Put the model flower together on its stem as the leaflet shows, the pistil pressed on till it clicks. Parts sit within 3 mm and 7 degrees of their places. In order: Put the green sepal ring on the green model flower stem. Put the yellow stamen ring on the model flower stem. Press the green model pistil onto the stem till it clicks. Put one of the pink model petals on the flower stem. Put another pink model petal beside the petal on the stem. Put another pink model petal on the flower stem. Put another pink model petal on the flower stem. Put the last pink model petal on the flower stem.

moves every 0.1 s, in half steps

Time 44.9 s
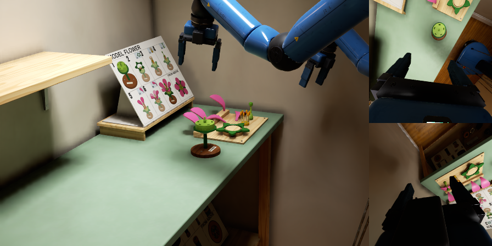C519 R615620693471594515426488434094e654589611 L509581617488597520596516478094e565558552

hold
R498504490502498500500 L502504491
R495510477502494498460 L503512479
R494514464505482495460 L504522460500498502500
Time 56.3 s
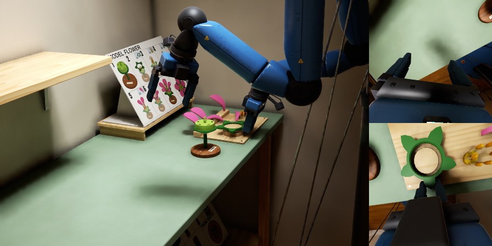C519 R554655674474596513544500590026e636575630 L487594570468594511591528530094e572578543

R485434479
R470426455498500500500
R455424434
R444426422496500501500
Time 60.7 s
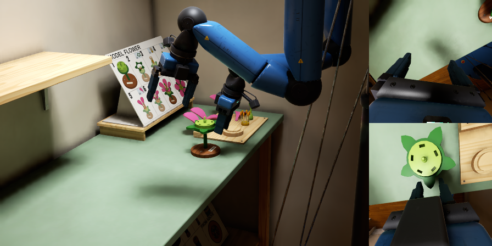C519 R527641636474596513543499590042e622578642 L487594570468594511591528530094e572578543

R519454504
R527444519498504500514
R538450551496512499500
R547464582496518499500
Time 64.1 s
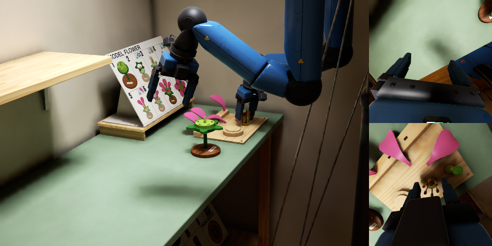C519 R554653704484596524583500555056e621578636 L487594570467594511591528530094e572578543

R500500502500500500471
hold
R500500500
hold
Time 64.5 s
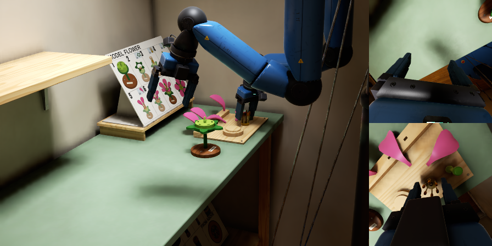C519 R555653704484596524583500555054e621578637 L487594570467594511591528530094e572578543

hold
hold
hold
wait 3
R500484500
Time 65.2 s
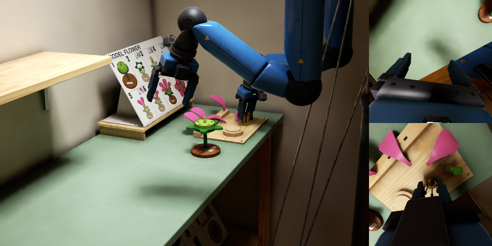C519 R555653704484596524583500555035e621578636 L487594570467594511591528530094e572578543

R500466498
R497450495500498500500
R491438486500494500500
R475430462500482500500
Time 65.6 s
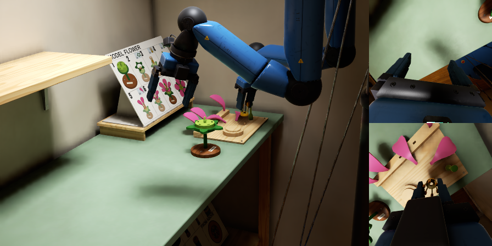C519 R553641701483596524581500559036e623578635 L487594570467594511591528530094e572578543

R458426438498468500500
R443428420498456500500
R439434409498448500500
R436438404498446500500
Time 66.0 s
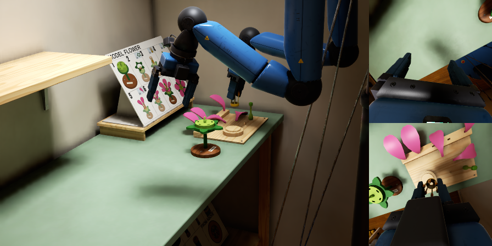C519 R541625683476596516556500583035e625578636 L487594570467594511591528530094e572578543

R433440402498448500500
R433444400500448500500
R432450398500448500500
R430462397500446500500
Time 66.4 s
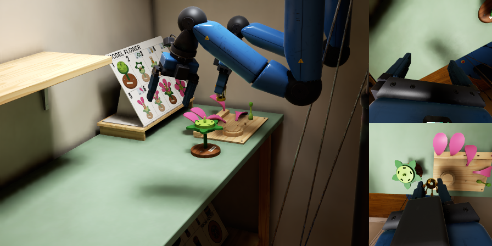C519 R526613661472596507520499598035e619578640 L487594570467594511591528530094e572578543

R431476399498448500500
R439498409498460500500
R451520427498474500500
R472532455498486500500
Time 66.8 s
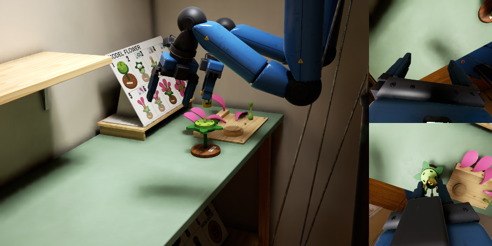C519 R514615643471596499494500600035e609578641 L487594570468594511591528531094e572578543

R487534480498494502500
R495528495500498502500
R500518498
R500510500
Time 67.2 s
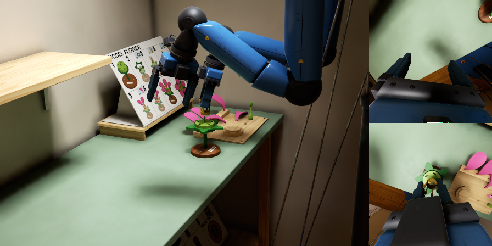C519 R513620641471596498493500600035e609578641 L487594570467594511591528530094e572578543

R500506500
hold
R500502500
hold
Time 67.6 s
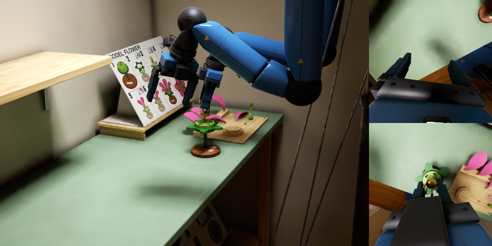C519 R513621641471596498493499600035e609578641 L487594570468594511591528531094e572578543

hold
hold
R500500500
R498504502
R497508505498502500500
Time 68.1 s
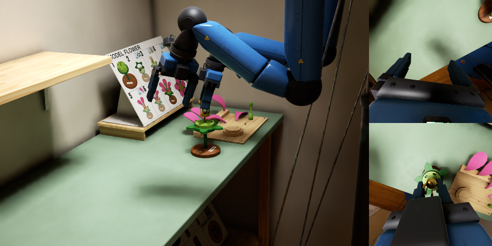C519 R513621642471596498493499600035e609578641 L487594570467594511591528530094e572578543

R498510502
R500510500
R502510498
R502510500
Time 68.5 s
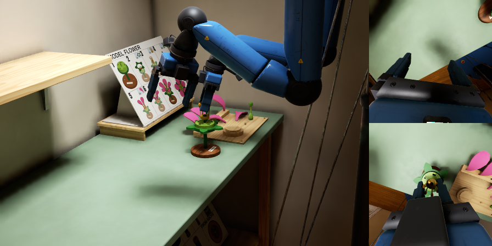C519 R513624642471596498494500600035e609578641 L487594570467594511591528530094e572578543

R500510500
R500510500
R500510500
R500510500
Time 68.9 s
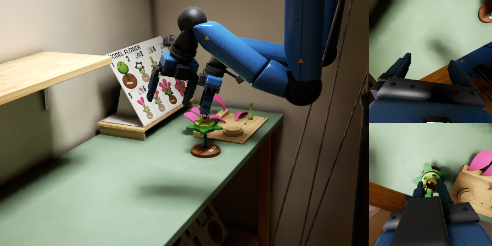C519 R513626642471596498494500600035e610578641 L487594570467594511591528530094e572578543

R500510500
R500508500
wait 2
R500500500500500500515
hold
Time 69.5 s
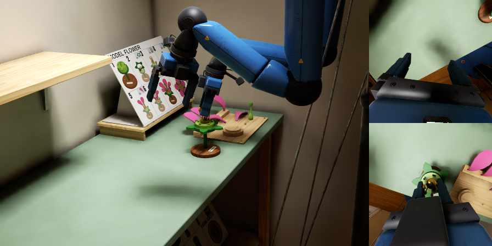C519 R513627642471596498494500600035e610578641 L487594570467594511591528530094e572578543

hold
hold
hold
hold
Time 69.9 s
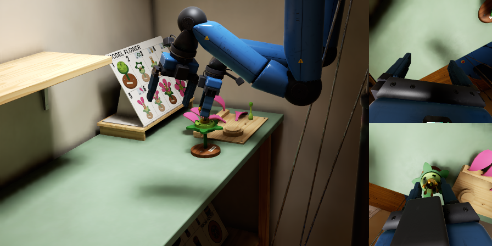C519 R513627642471596498494500600050e610578641 L487594570468594511591528530094e572578543

R504492499
R508478500
R513462501
R520446506
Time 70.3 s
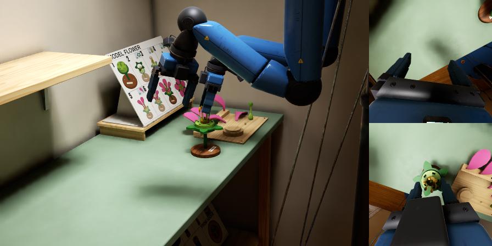C519 R514623642470595498494500600050e611578641 L487594570468594511591528530094e572578543

R531444520500504500490
R544456541502512500500
R557472565502522498500
R566486588500536498500
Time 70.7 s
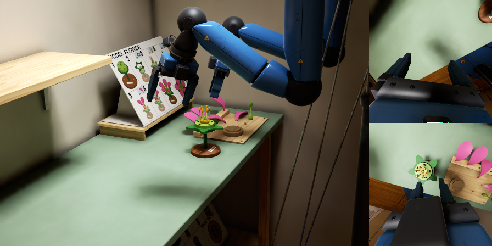C519 R524613651471596501503500600040e618578641 L487594570468594511591528530094e572578543

R571498599500544500500
R571508601502546500500
R569514601502548500500
R569520601502548500500
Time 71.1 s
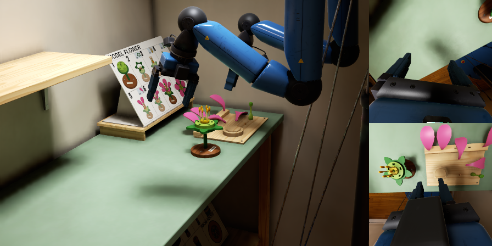C519 R539614673473596510536501593040e627578636 L487594570467594511591528530094e572578543

R568524602502548500500
R568526602500548498500
R568530602500548498500
R563536601502548500500
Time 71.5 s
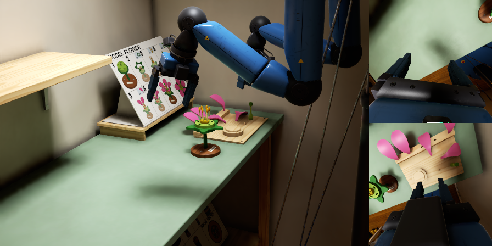C519 R554619695478596518567501574040e626577632 L487594570467594511591528531094e572578543

R555542592504540499500
R544548580504530499500
R528548561502518500500
R512544536502508500500
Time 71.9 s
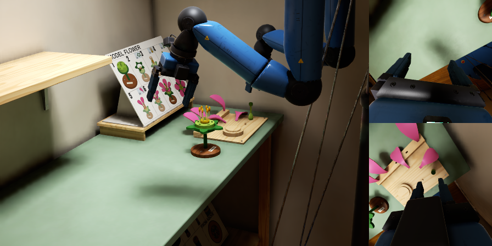C519 R564629712483596523582501557040e621578634 L487594570467594511591528530094e572578543

R502534520502504500500
R498524511
R497514505
R498508502
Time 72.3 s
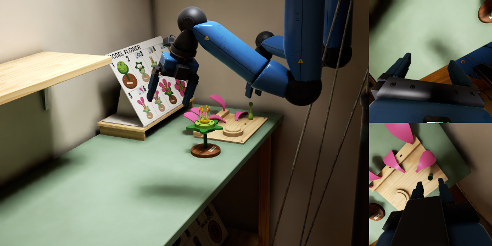C519 R564635715483596524583500556040e620578635 L487594570467594511591528530094e572578543

R500506502
hold
hold
R498500500
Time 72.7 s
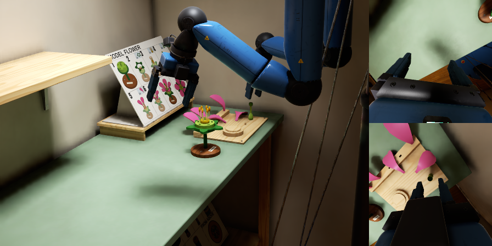C519 R564636715483596525583500556040e620578636 L487594570467594511591528530094e572578543

hold
hold
hold
R498512502
R497526505
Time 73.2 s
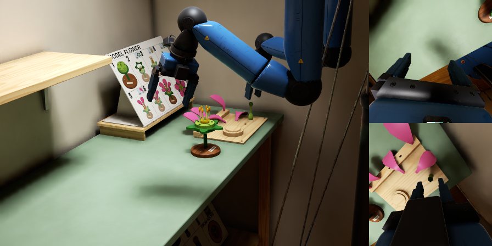C519 R564637716483596525583500556040e619578636 L487594570467594511591528530094e572578543

R493534508
R493536508498500500500
R495530505
R497520505
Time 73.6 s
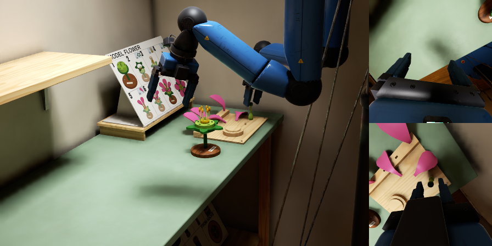C519 R562644717483596524583501556040e618578638 L487594570467594511591528530094e572578543

R498512502
R498508502
hold
hold
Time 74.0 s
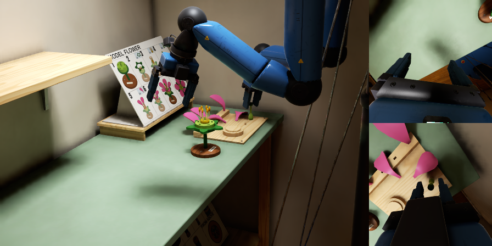C519 R562647718483596524583501556040e617578639 L487594570467594511591528530094e572578543

R502500498500500500460
hold
R500500500
hold
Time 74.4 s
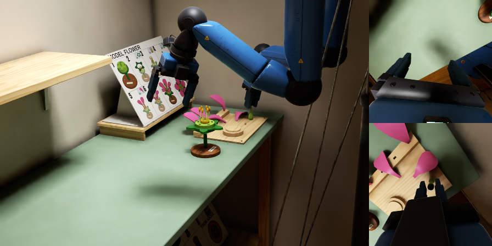C519 R562647718483596524583501556025e617578639 L487594570467594511591528530094e572578543

hold
hold
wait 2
R500486500
R500470500
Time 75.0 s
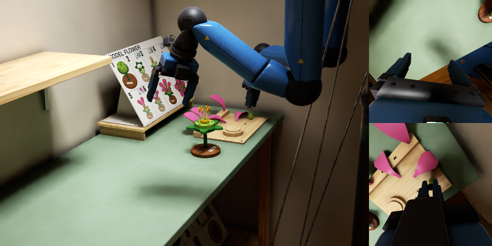C519 R562646718483596524583501556015e617578639 L487594570467594511591528530094e572578543

R499454496
R494444489500498498500
R481434469500492498500
R466428448500482498500
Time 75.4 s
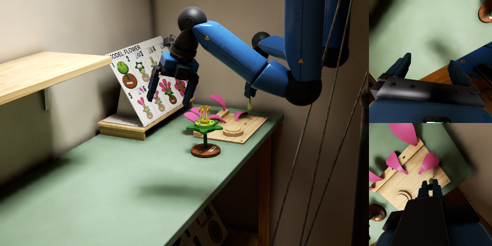C519 R560634714483596523581500558015e619578637 L487594570467594511591528530094e572578543

R454430430500472498500
R445436418500462498500
R442438412500458500500
R439442411500458502500
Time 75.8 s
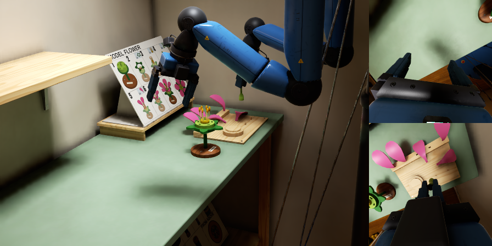C519 R549619697479596519564498577015e622578636 L487594570467594511591528531094e572578543

R439444409499458504500
R439446407499458504500
R438448405498456502500
R438452405498456502500
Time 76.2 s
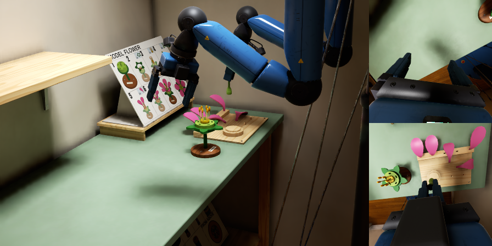C519 R535607677472595512536499593015e620578639 L487594570467594511591528530094e572578543

R435458402498458502500
R435462400500458500500
R439474401500460498500
R442488406497466497500
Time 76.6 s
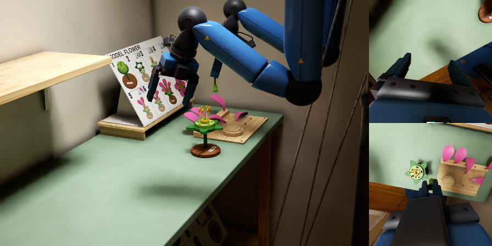C519 R522599655470595503506499600015e610578642 L487594570467594511591528530094e572578543

R452508422498476498500
R462522441498486500500
R478528466498492500500
R491526486
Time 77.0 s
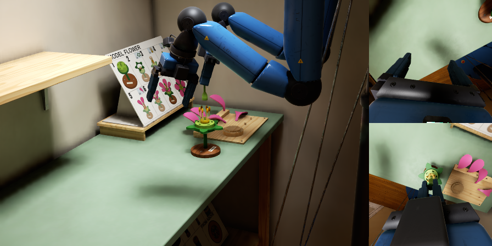C519 R514602642471596499494500600015e604578641 L487594570468594511591528531094e572578543

R499522496
R500514500
R500508500
hold
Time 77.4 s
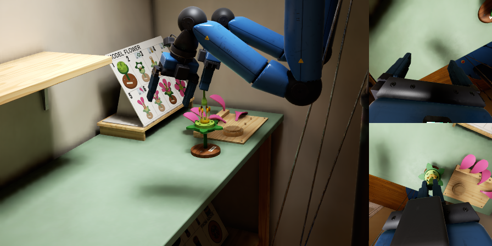C519 R514606642471596498493500600015e606578641 L487594570467594511591528530094e572578543

R500502500
R500502500
hold
hold
hold
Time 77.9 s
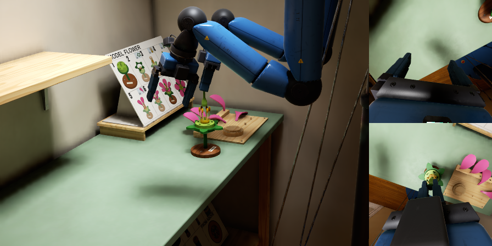C519 R513606642471596498493500600015e606578641 L487594570467594511591528530094e572578543

R500502500
R500508500498500500500
R500516500
R500522502
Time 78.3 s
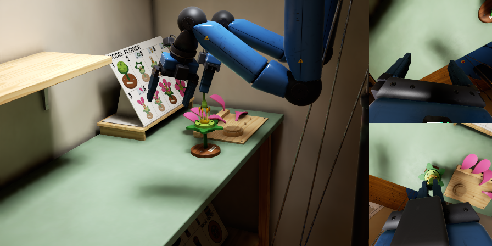C519 R513608642471596497493501600015e606578641 L487594570467594511591528530094e572578543

R502524502
R502524500
R500522500
R500520500
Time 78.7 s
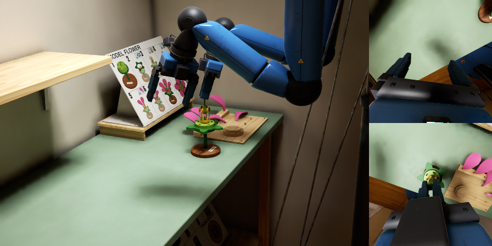C519 R514613642471596497493501600015e608578641 L487594570467594511591528530094e572578543

R500518500
R500514498
R500512500
R500510500
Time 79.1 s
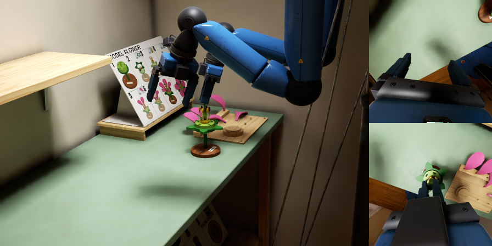C519 R513617642471596497493501600015e609578641 L487594570467594511591528530094e572578543

R500510500
R502510500
R502510500
R502514500
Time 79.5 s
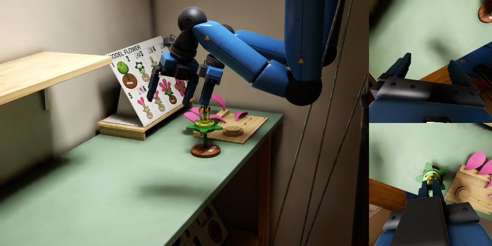C519 R513619642470595497493501600015e609578641 L487594570467594511591528530094e572578543

R502518500
R502522500
hold
R502518500
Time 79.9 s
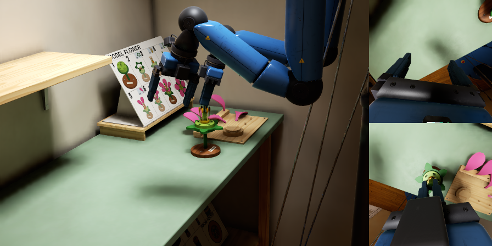C519 R513619642469595498493500600015e610578641 L487594570467594511591528530094e572578543

R502512500
R502506500
R502500500
R502496500
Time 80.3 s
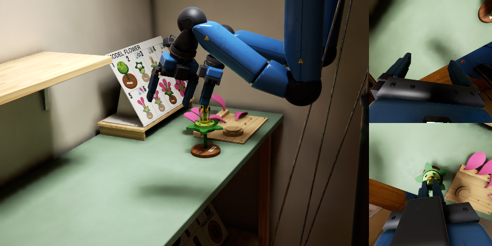C519 R513619642470595497493501600015e609578641 L487594570468594511591528531094e572578543

R502494500
hold
hold
R502498500
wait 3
R500500500
hold
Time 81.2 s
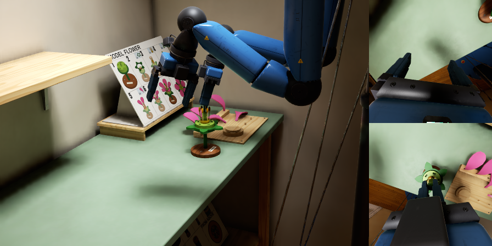C519 R513619642471596497493501600015e609578641 L487594570468594511591528530094e572578543

hold
hold
R502500500500500500520
hold
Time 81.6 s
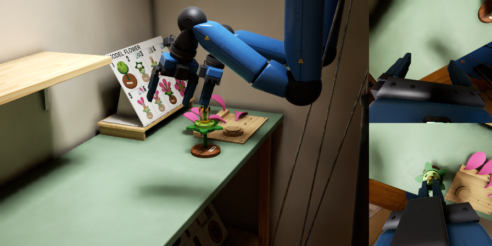C519 R513619642470595497493501600015e609578641 L487594570468594511591528530094e572578543

hold
hold
hold
R500498500
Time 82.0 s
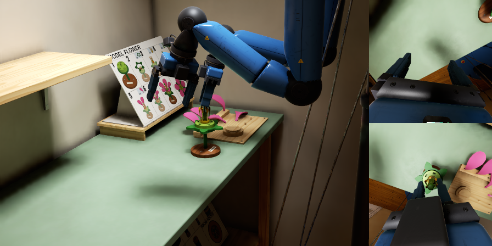C519 R514619642471596497493501600035e609578641 L487594570467594511591528530094e572578543

R500494500
R504480501
R511464504
R521452512500504498500
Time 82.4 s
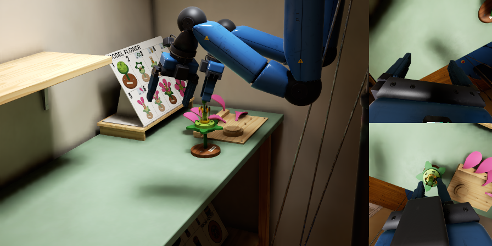C519 R515613643471596497494501600035e610578641 L487594570468594511591528530094e572578543

R531448528498510498536
R540464559496526499500
R546484586493542497500
R546502598491558498500
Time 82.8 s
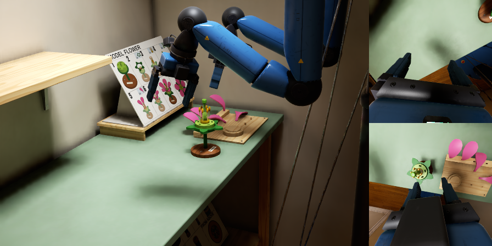C519 R524607657471596500518505598063e614578641 L487594570467594511591528530094e572578543

R545514601491568498500
R544526605493572497500
R545534609493572497500
R543538611496572499500
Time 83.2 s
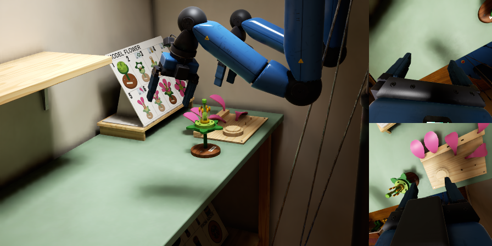C519 R534613680475596508566511574071e617578640 L487594570467594511591528531094e572578543

R543542613495570497500
R543546613491570496500
R543548609488570492500
R541548604484570491500
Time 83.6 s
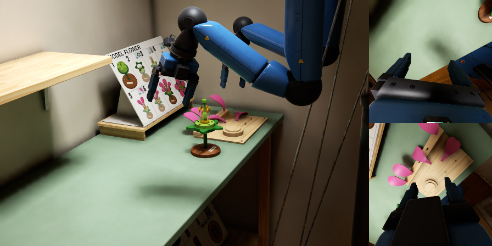C519 R544623704485598511595511530071e612578644 L487594570467594511591528531094e572578543

R540546596482570492500
R536546590483570489500
R535550584483566487500
R532556579485556489500
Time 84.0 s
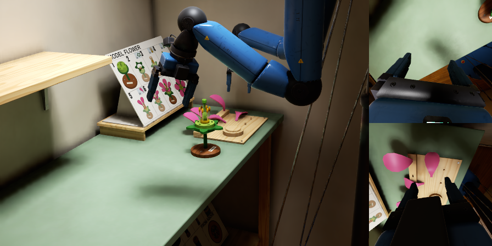C519 R552634724496600501598504478071e603576657 L487594570467594511591528530094e572578543

R527560568490542492500
R518556543497526495500
R509548523500512498500
R504534509
